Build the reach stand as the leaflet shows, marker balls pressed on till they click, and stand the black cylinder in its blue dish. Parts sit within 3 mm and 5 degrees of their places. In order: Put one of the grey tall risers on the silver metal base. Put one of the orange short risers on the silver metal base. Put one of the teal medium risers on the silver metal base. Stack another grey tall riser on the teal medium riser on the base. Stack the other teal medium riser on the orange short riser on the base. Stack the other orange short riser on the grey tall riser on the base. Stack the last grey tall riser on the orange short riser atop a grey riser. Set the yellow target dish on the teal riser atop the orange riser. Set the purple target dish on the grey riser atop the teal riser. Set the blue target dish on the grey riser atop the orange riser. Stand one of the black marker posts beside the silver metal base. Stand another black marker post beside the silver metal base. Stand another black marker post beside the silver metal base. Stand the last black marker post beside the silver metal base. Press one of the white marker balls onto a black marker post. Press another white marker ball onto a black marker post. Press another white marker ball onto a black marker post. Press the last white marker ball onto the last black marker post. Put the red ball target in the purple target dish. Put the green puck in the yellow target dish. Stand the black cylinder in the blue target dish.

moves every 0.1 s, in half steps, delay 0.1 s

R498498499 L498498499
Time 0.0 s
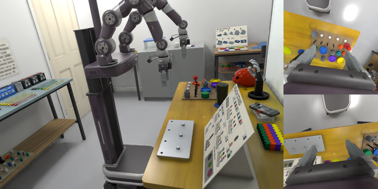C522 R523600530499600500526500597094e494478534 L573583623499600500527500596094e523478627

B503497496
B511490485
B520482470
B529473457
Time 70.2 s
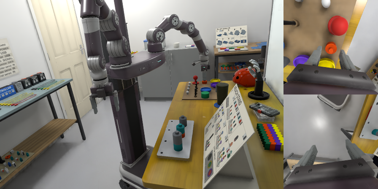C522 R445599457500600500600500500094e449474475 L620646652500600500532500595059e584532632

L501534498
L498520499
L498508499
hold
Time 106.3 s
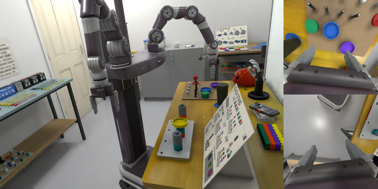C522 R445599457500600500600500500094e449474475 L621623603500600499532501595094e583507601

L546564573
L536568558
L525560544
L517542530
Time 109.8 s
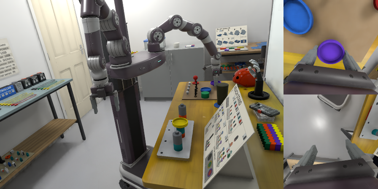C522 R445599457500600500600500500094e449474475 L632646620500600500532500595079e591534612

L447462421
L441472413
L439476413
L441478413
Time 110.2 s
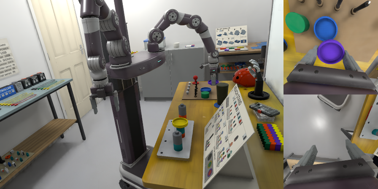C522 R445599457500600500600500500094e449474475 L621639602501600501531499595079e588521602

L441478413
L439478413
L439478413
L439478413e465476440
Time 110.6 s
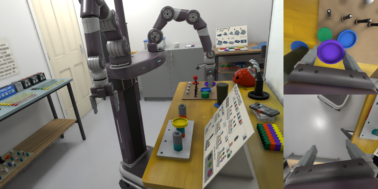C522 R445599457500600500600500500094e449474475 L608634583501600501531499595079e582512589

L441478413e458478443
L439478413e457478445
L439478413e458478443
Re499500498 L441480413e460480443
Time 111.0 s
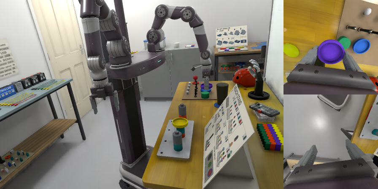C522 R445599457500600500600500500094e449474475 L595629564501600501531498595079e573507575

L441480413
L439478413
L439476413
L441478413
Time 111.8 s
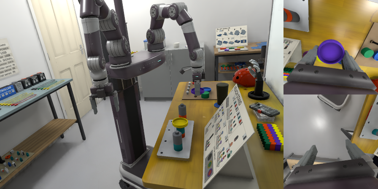C522 R445600457500600500600500500094e449474474 L570620525501600502531498595079e553500552

L441478413
L441476413
L440476415
L440476415
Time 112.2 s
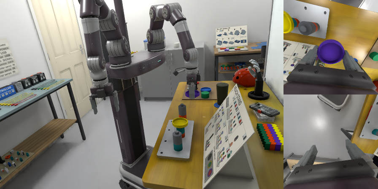C522 R445600457500600500600500500094e449474474 L557615506501600501531499595079e543500544

L441476413
L441478413
L441478413
L441482413
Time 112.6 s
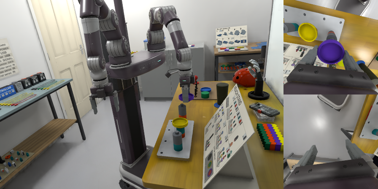C522 R445600457500600500600500500094e449474474 L544610486501600501531499595079e535503536

L442502416
L447524423
L458542441
L473550462
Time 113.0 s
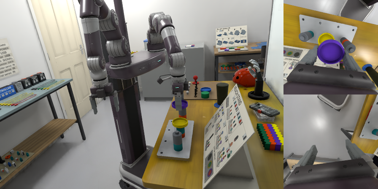C522 R445600457500600500600500500094e449474474 L532613468501600502531498595079e528514526

L485542479
L494526492
L498510499
hold
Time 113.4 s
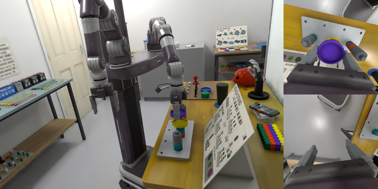C522 R445599457500600500600500500094e449474475 L529621464500600501531499595079e526525522

L499500502
hold
L499498502 B500499500
B504491500
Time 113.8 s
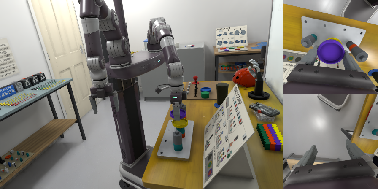C522 R445600457500600500600500500094e449474474 L529621464500600501531499595079e526526522

B510478500
B515466499
B518459499
B518461500
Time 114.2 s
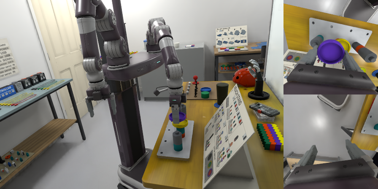C522 R442599446500600500600500500094e447474465 L526621453500600500532500595079e523526513

B513470500
B507484499
hold
hold
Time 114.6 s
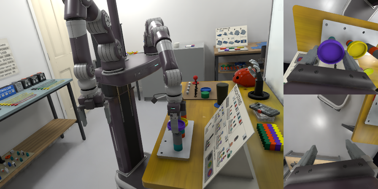C522 R438600433500600501600500500094e443474452 L523621439500600501532499595079e519525499

hold
hold
hold
hold
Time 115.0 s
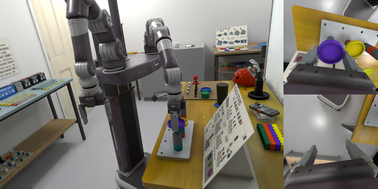C522 R438600434500600500600500500094e443474451 L523621441500600501532499595079e519526499

hold
hold
hold
L501512502
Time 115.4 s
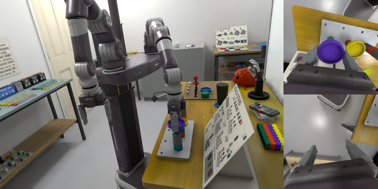C522 R438599434500600500600500500094e443474452 L523621441500600500532500595079e519526499

Re501502498 L501524502e500514492
L501524502e500512492
L501520504
L500518506
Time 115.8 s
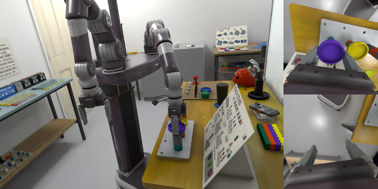C522 R438600434500600500600500500094e443474452 L523626441500600501532499595079e520528498

L499514504
L499508502
hold
hold
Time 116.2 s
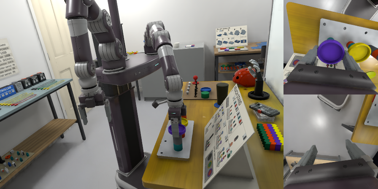C522 R438599434500600500600500500094e443474452 L523628441500600501532499595079e520531498

L499500504500500500515
hold
hold
hold
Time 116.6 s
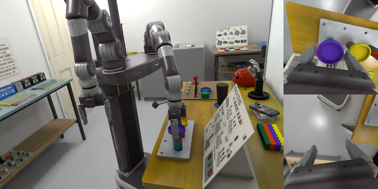C522 R438600434500600500600500500094e443474452 L523629441500600501532499595094e520531498

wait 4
L501498502
hold
hold
hold
L501476504
L502450509
L509428521
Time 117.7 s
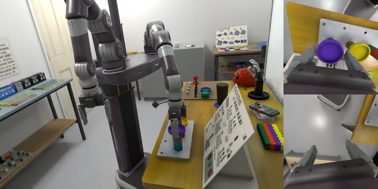C522 R438600434500600500600500500094e443474452 L524627441500600501532499595094e520529498

L517420538
L531438562500498500500
L540464580500496500500
L543488584502488501500
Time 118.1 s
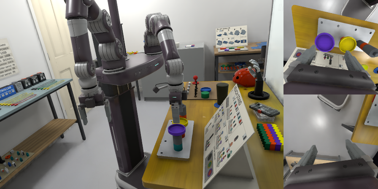C522 R438600434500600500600500500094e443474452 L527612449500600499531500595094e522511504

L541506584502482501500
L544514587502482499500
L547516594502486499500
L548516596502488501500
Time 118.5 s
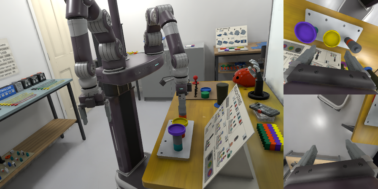C522 R438600434500600500600500500094e443474452 L537612467500600499521501598094e528501512

L550516597502488501500
L550516597502488499500
L548516596502488499500
L548516596501488498500
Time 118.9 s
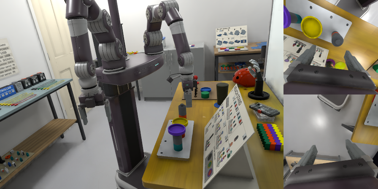C522 R438599434500600500600500500094e443474451 L548616488500600500511500599094e536497520

L550516597501488498500
L550518597502488501500
L548518596502488501500
L550516597502488499500
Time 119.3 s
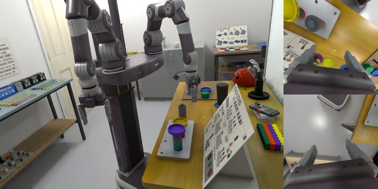C522 R438600434500600500600500500094e443474451 L558620508499600499502501600094e546496528

L550516597502488499500
L548516598502488499500
L550516597501488498500
L550518597501488498500
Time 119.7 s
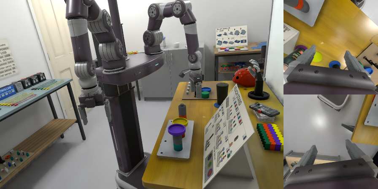C522 R438600434500600500600500500094e443474451 L569623529500600500493500600094e557498540

L550518599502488499500
L550516599502488499500e540516573
Re501502502 L550516597500488500500e531518577
L551514595500488500500
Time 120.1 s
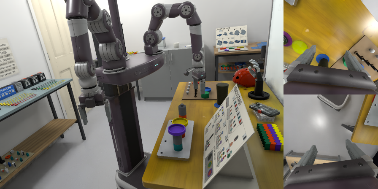C522 R438600434500600500600500500094e443474452 L580627549500600500484500599094e568501554

L550514599502488499500
L548516598502488499500
L550516597502488499500
L548516598502488499500
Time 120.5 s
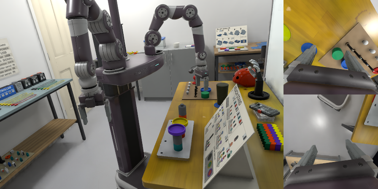C522 R438599434500600500600500500094e443474452 L590631570500600499475501597094e574506571

L546516596502488499500
L546518589502488499500
L540520582502490499500
L533528567502494499500
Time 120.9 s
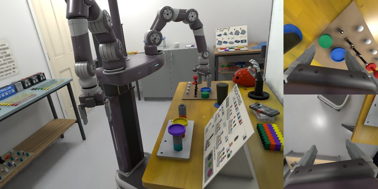C522 R438599434500600500600500500094e443474452 L601635590500600499466501594094e578512586

L527536553
L517532536
L509520519
L504508509
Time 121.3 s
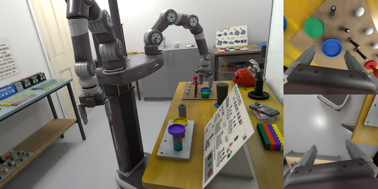C522 R439599434500600500600500500094e443474452 L607642601500600500463500593094e580520594

L499502502500500500500
hold
hold
hold
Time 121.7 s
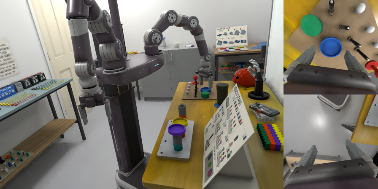C522 R439599434500600500600500500094e443474452 L607643602500600500464500593094e580522594

hold
hold
L498500499
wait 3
L498510501
L498524501
L498532501
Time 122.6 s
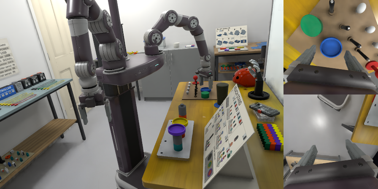C522 R438599434500600500600500500094e443474452 L607644602500600500464500593094e580523594

L498534499
L498526499
L500514500
hold
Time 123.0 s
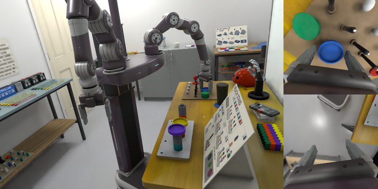C522 R439599434500600500600500500094e443474452 L607651602500600500464500593094e581529595

L499500502
hold
hold
L498498499500500500460
L498498499500500500460
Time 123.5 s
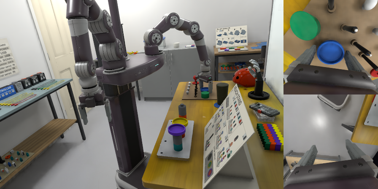C522 R439599434500600500600500500094e443474452 L607652602500600500464500593094e582530595

L500498500500500500460
L500498500500500500490
L498496499500500500490
L496476499500500500490
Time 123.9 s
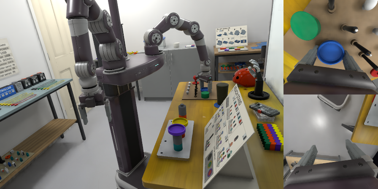C522 R439599434500600500600500500094e443474452 L607652602500600500464500593079e582530595

L493454494
L483436472
L468430450
L459446437500510500500
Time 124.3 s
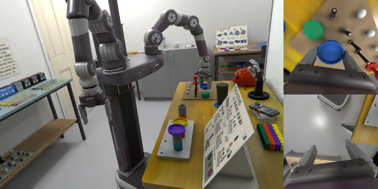C522 R439599434500600500600500500094e443474452 L605641598501600500464500593079e580521593

L455466430499520502500
L451474420498520501500
L447476413498518501500
L444474410499518502500
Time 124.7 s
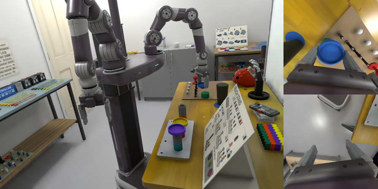C522 R438599434500600500600500500094e443474452 L595633582501600500475500597079e576509582

L443472407499516502500
L441472407498516501500
L443474407498518501500
Re501500498 L442474409499518502500e446476431
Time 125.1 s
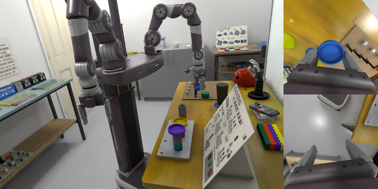C522 R438599434500600500600500500094e443474452 L582627561501600500488500599079e571502566

L444472410499516502500e436476432
L444470408498516501500e441476436
L440472409498516501500e442476438
L443472407499518502500
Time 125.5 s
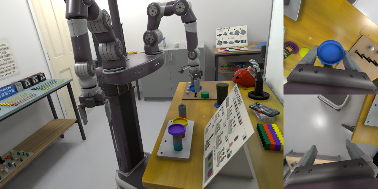C522 R438600434500600500600500500094e443474451 L570621541501600500501500600079e559496550

L444472408499518502500
L442472409498516501500
L442472409498516501500
L442472409497516503500
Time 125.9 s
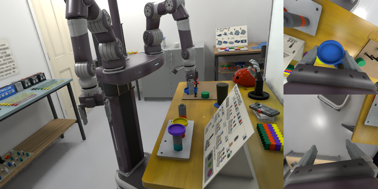C522 R438600434500600500600500500094e443474451 L558615521501600501513499599079e546491538

L442472409497518503500
L442472409499518504500
L445474414499516502500
L454486427498512501500
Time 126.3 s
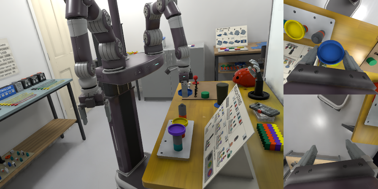C522 R438600434500600500600500500094e443474451 L546609501501600501526499596079e535489530

L465500447498510501500
L479510469
L489516487499502502500
L497510495
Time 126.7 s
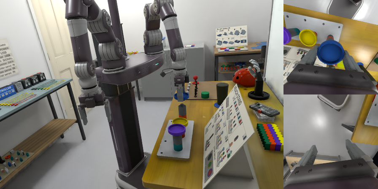C522 R438600434500600500600500500094e443474451 L539610491501600500532500595079e530491524

L500502500
hold
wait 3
L501498504
hold
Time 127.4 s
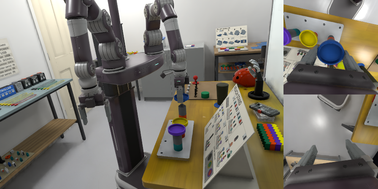C522 R438600434500600500600500500094e443474451 L539611490500600500532500595079e530492523

hold
hold
L501514502
L501526502
L501526502
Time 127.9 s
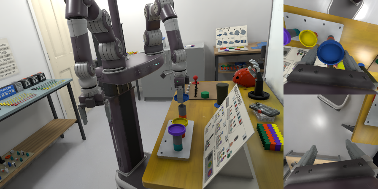C522 R438599434500600500600500500094e443474451 L539612491500600500532500595079e530493522

L501522502
L501518502
L499514502
L499508504
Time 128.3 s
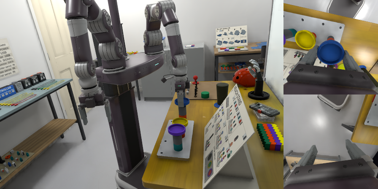C522 R438600434500600500600500500094e443474451 L540618491500600500532500595079e531497520

hold
hold
L499502502500500500515
hold
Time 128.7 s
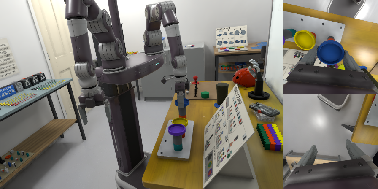C522 R438600434500600500600500500094e443474451 L539619491500600500532500595079e531498520

hold
hold
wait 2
L501476504
L504452507
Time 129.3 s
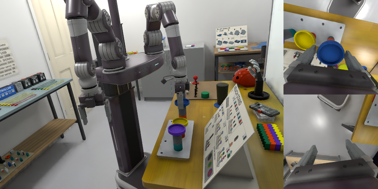C522 R438599434500600500600500500094e443474451 L539619491500600500532500595094e531498519

L513430520
L523422536498500499500
L543442555493500496500
L558472574491500495500
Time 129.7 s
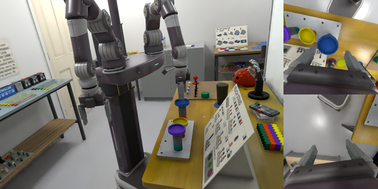C522 R438600434500600500600500500094e443474451 L542605494500600499532501595094e531487528

L564498582489500493500
L569514581491498489500
L570520584492498485500
L570520584492500483500
